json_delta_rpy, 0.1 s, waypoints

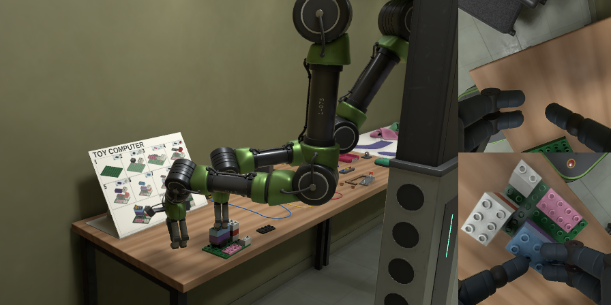R 440 156 73, 2 -1 -100, -77 64 -2, 11, tips 0 -14 129, 12 14 131, -12 14 130. L 447 330 67, 0 0 -100, 90 -44 0, 19, tips 0 19 129, 12 -18 131, -12 -17 130. Base. Camera -494 1161 672, 64 -72 -26, -74 -67 2

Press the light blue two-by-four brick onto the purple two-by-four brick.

{"right": {"position": {"x": -1.1, "y": -1.4, "z": -9.8}, "rotation": {"roll": 0.3, "pitch": 0.8, "yaw": -0.3}, "grip": 0.00, "thumb": {"thumb_x": 0.0, "thumb_y": 6.1, "thumb_z": -3.0}, "index": {"index_x": 0.0, "index_y": -4.9, "index_z": -1.9}, "middle": {"middle_x": 0.0, "middle_y": -3.8, "middle_z": -1.7}}, "left": {"position": {"x": 0.7, "y": 0.5, "z": 0.3}, "grip": 0.16, "thumb": {"thumb_x": 0.0, "thumb_y": -0.2, "thumb_z": -0.3}, "index": {"index_x": 0.0, "index_y": 0.3, "index_z": -0.8}, "middle": {"middle_x": 0.0, "middle_y": -0.1, "middle_z": -0.4}}, "base": {"forward": 0.1, "left": -0.1, "turn_left": 0.0}}
